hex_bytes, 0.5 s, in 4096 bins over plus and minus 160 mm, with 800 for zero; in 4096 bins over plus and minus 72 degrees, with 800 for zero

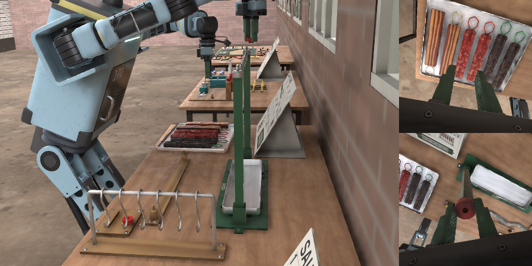R 169 124 1504, 0 100 0, 51 0 -86, 27. L 27 302 1862, 0 100 1, -15 1 -99, 30. Base. Camera 576, -1 29 96, 100 4 0

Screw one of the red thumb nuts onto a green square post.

7507E5824800800800FF7800800800800800800BAE800800800
